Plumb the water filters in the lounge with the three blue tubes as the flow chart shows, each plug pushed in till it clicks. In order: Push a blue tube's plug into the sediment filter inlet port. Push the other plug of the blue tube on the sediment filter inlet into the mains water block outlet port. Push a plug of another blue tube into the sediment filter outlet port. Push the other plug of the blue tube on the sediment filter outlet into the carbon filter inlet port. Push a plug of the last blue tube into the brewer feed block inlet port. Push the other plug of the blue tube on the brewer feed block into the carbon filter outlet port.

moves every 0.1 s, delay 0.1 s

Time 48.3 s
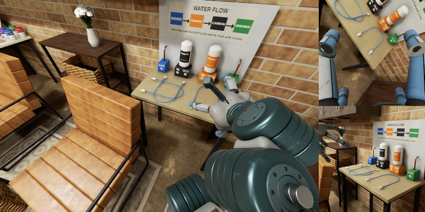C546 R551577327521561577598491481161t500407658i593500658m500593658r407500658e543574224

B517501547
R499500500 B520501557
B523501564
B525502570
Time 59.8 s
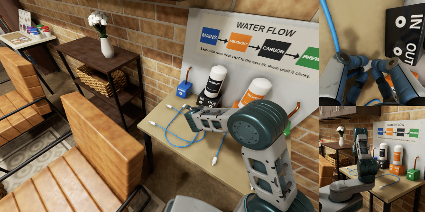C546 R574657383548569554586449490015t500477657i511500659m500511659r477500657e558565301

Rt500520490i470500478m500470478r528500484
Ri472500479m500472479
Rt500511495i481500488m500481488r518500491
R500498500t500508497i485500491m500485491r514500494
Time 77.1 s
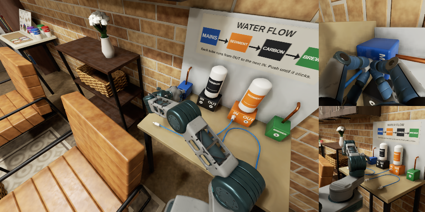C546 R536650429554548569577439482010t500480655i508500656m500508656r481500655e522592329

hold
hold
R506498503
R503498500
R501498499
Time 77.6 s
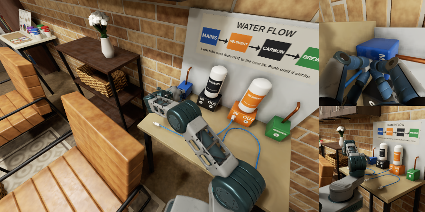C546 R536650429554548569577439482010t500480655i508500656m500508656r481500655e522592329

R499498498
R499498498
R500498498
R499498498
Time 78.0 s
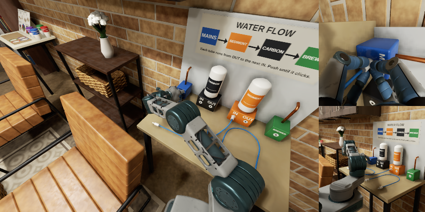C546 R535650428555548569577439481010t500480655i508500656m500508656r481500655e521593329

hold
hold
R500498499t500513494i480500487m500479487r520500490
R500498500t500499500i499500500m500501500r501500500
R500498500t500498500i502500500m500502500r498500500
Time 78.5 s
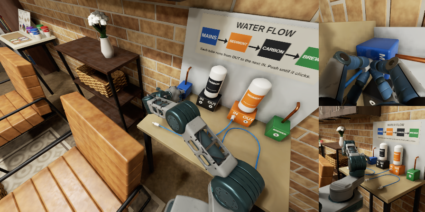C546 R535650429555547569577439481011t500479656i509500657m500509657r480500656e521593329

R501499500t500496499i504500499m500504499r497500499
R500499499t500490500i515500499m500514499r490500499
R498499497t500487501i518500500m500518500r488500500
R496498493r488500501
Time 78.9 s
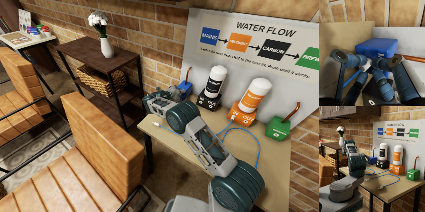C546 R535650429555547569577439481027t500471656i517500657m500518657r473500656e521593329

R494496490499500500500t500499501r498500501
R492491487498498501500t500505501i504500500r502500501
R490486486497495502500
R491479484495491503500m500501500
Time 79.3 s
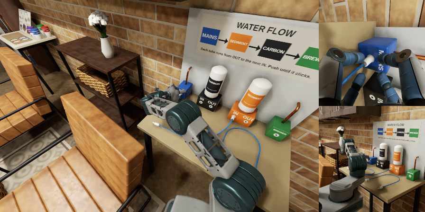C546 R532647424553549569577439483043t500468657i529500657m500530657r468500657e521590326

R492474483493488503500r501500500
R496476482492486503500
R501481482493484503500
R509489481494482503500e546473472
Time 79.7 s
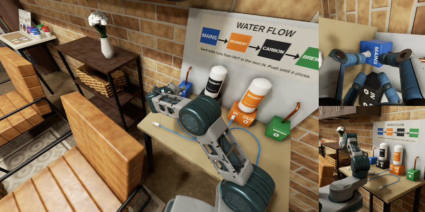C546 R529638417539557573581441503042t500470657i530500657m500530657r469500657e530576317

R514494481494481503500
R516498482494481502500
R515499482495481501500
R516500482495480501500
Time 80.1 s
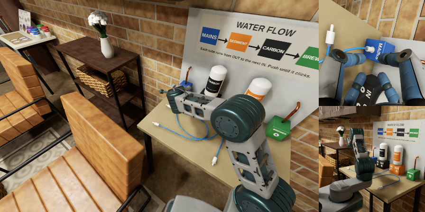C546 R534636410517563576578445528042t500470657i530500657m500531657r469500657e549566306

R517500482494480501500
R517501482494480501500
R515502482495480501500
R516502482495481500500
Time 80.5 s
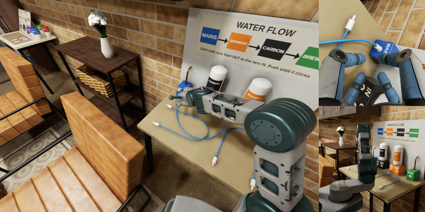C546 R539636402496568573567448552042t500470657i530500657m500531657r469500657e565560297

R516503483495481500500
R516504483495480499500
R516505483495480499500
R516505483495480499500
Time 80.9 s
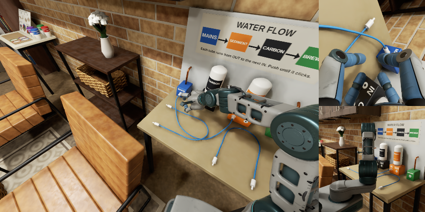C546 R545638394478573565550451572042t500470657i530500657m500531657r469500657e576557291

R516506484495480498500
R516509485496481498500
R514512486496482499500
R512516488497483499500
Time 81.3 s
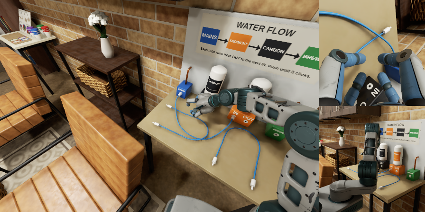C546 R551641387465577553527455585042t500470657i530500657m500531657r469500657e584558290

R510520490498485499500
R507519494499490500500
R504513497500494501500
R501506499
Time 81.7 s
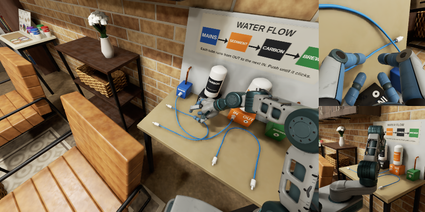C546 R554648383456579544511456589042t500470657i530500657m500531657r469500657e589561293

R501502499500499500500
R500500500
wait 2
R497500504500498499500
R493501509499495499500
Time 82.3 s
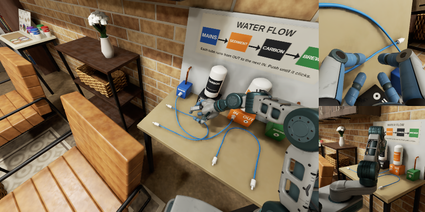C546 R554649383455579543509456589042t500470657i530500657m500531657r469500657e590562295

R487502515498492499500
R485504518498491498500
R487506515499493498500
R492509510500496499500
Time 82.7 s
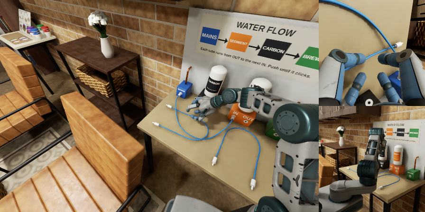C546 R550650388453580537500458591042t500470657i530500657m500531657r469500657e588566302

R497511504500498500500
R499513502
R499511500
R500508500
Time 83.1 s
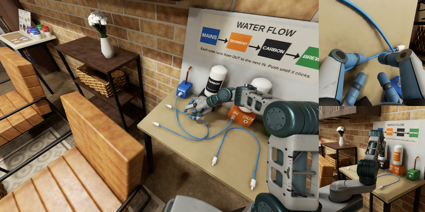C546 R548654391452581534495459591042t500470657i530500657m500531657r469500657e587569307

hold
hold
hold
hold
R500502500t500505500i496500500m500495500r505500500
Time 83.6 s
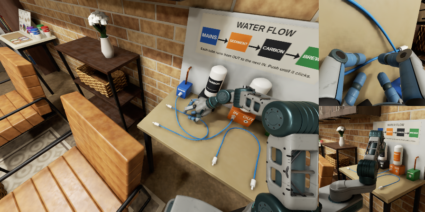C546 R548656391452581535496458591042t500470657i530500657m500531657r469500657e587570308

R500503500
R500504500t500505500i496500500m500495500
R500504499t500505500i496500500m500495500r505500500
R500505499t500505500i496500500m500495500r504500500
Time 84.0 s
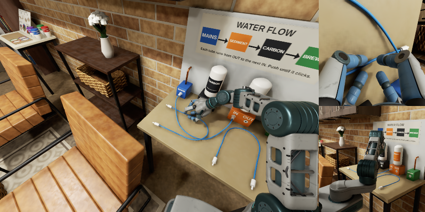C546 R548657391452581535496458591031t500476657i526500657m500526657r475500657e587570308

R500506500t500504500i496500500m500495500r503500501
Rt500504500i496500500m500495500r503500501
Rt500503501i496500500m500495500r502500501
R499503500t500503501i496500500m500495500r502500501
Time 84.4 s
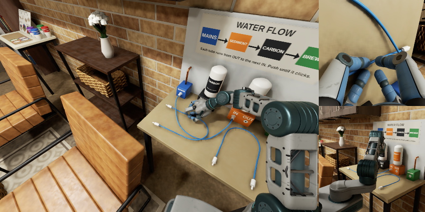C546 R548658391452581535496458591019t500483657i522500657m500520657r482500656e587570309

Rt500503501i496500500m500495500r502500501
Rt500504500i496500500m500495500r502500501
Rt500504500i496500500m500495500r502500501
Rt500504500i496500500m500495500r503500501
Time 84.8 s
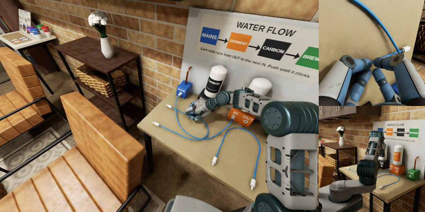C546 R548659391452581535496458591008t500488657i517500657m500514658r486500656e587570309

Rt500504500i495500500m500495500r503500501
Rt500505500m500495500r503500501
Rt500506499i495500500m500494499r504500500
Rt500507499i494500500m500493499r505500500
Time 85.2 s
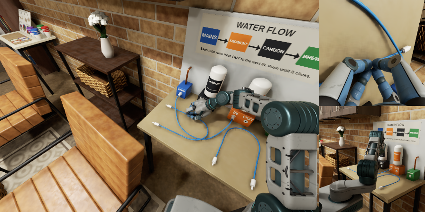C546 R548659391452581535496458591002t500490659i514500658m500511659r488500658e587570309

Rt500508499m500492499r506500500
Rt500503498i492500499m500492498r507500499
Ri491500498m500491497r509500498
Ri490500498r510500498
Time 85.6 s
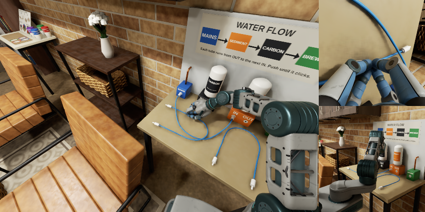C546 R548658391452581535496458591001t500490660i512500660m500510661r489500660e587570309

Rt500507497i493500496r507500497
Rt500515493i480500488m500478488r519500489
Rt500523487i469500478m500467477r530500478
Rt500527482i463500472m500461470r537500472
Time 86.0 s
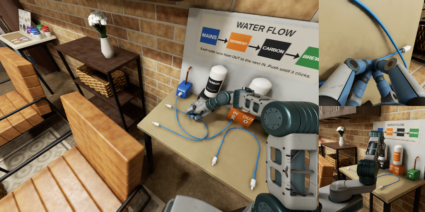C546 R548658391452581535496458591000t500490659i511500660m500509661r490500660e587570308

hold
Rt500526483r536500473
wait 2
R498502497500501500500
R496502494500503500500e498498492
R493502488499507500500e496496485
R492502484499510500500e493491482
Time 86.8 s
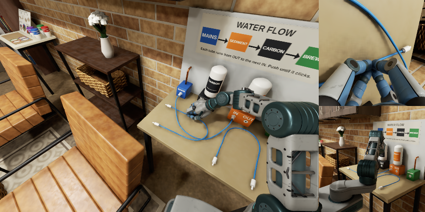C546 R547658390453581536497458591000t500491659i510500659m500508660r490500659e587570307

R492501480499511500500e491485480
R493502478499511500500e492485477
R497502476500511500500
R502502475500511500500
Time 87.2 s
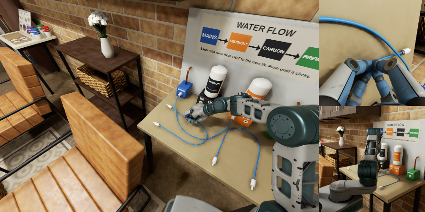C546 R544659383459581542511458590000t500491659i510500659m500508660r490500659e584565299

R508502476499508500500
R514501479499506500500
R520501481499504499500
R522502483
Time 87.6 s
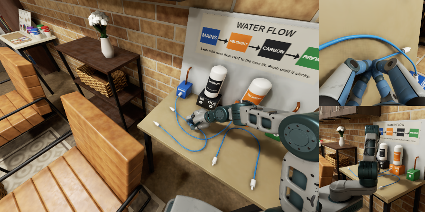C546 R547659374464580547522458588000t500491659i510500659m500508660r490500659e584561290

R525502487499501500500
R526502490
R527501493
R525501494
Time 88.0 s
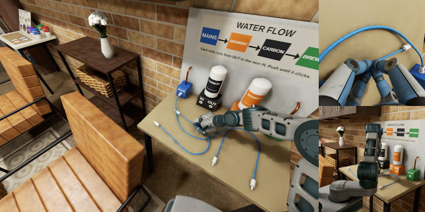C546 R557659368465581548523458588000t500491659i510500659m500508660r490500659e588559284

R522502496
R518502498
R514501499
R510501499
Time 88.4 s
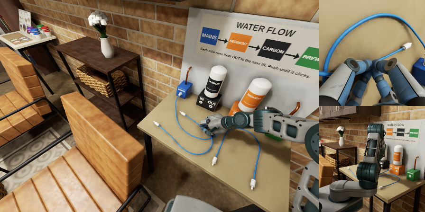C546 R565659367465581548523458588000t500491659i510500659m500508660r490500659e592559283

hold
hold
hold
R502502499t500522485i469500477m500467475r531500476
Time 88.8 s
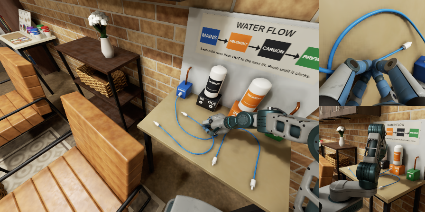C546 R567659366465581547523459588000t500491659i510500659m500508660r490500659e593559282

R503502499t500505494i488500489m500488488r512500489
R503501498t500484500i512500497m500513496r488500497
R503501498t500482500i520500499m500522498r480500499
R502499498t500481500r478500500
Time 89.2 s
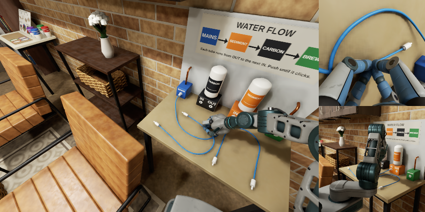C546 R568659366465581547523459588002t500489657i512500657m500510657r489500657e594559282

R501498499t500480500i513500501r484500501
R500495500t500482500r487500501
R498491502t500485501r490500502
R498484502t500492501i498500499m500498499r496500501
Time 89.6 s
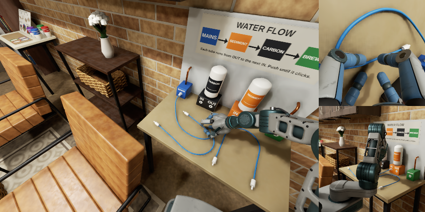C546 R568657366465581547523459588042t500468656i530500657m500530657r470500656e594559281

R498478503t500509499i488500496m500488496r512500497
R497476504501500501500t500520495i478500490m500477490r525500490
R494479507502498502500t500502501i503500501m500503501r502500501
R487489512504496503500t500499502
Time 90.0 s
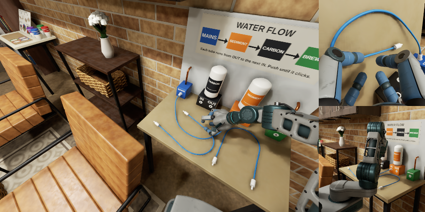C546 R568649367465581548524458588031t500470655i520500654m500521654r476500654e593556277

R482499518506494504500
R477507523507493506500r494500502
R476510525507492507500
R476512524507492507500
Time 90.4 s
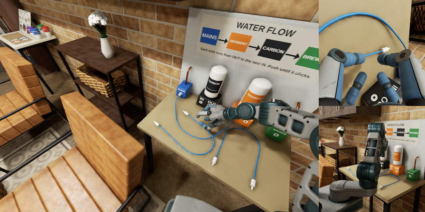C546 R561647374457575550520453586042t500469657i529500657m500529657r471500657e593559283

R478512522507493506500
R483509517506495505500
R489505511504497504500
R495502505502498502500
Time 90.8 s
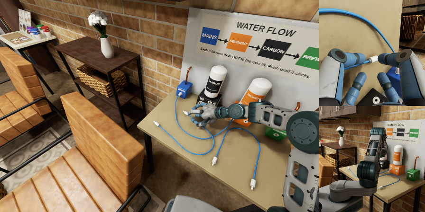C546 R551652383446566552515447584042t500469657i530500657m500530657r470500658e593565295

hold
hold
hold
R497499504500502500500
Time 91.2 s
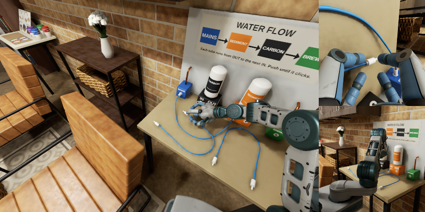C546 R550652384444564552515446583042t500469657i530500657m500530657r470500658e593567297

R494499510501505500500
R490500515501507500500
R489501517500507500500e489504505
R490505514500505500500e491506505
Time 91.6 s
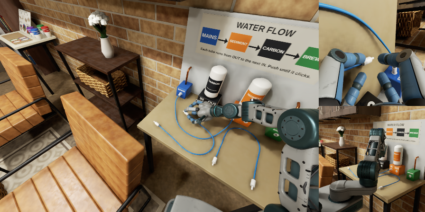C546 R547652389447564556520446581042t500469657i530500657m500530657r470500658e591566298

R494509509500503500500e494505507
R497509505
R499507502
R499504500
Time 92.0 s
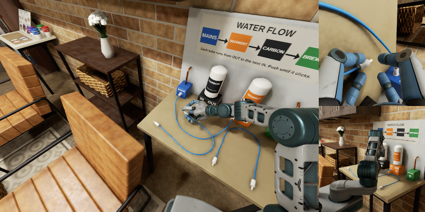C546 R545655392449564557523446581042t500469657i530500657m500530657r470500658e588569301

R499501500
hold
hold
hold
R500501500t500504500i495500500m500495500r505500500
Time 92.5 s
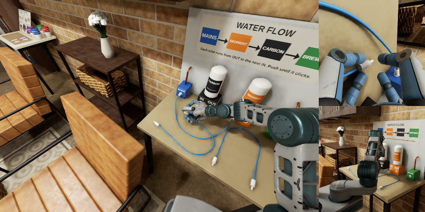C546 R545656392449564558523446581042t500469657i530500657m500530657r470500658e588569302

R500503500
R500504500t500504500m500495500r505500500
R500504500t500504500i495500500m500495500r505500500
R500503499t500504500i495500500m500495500r505500500
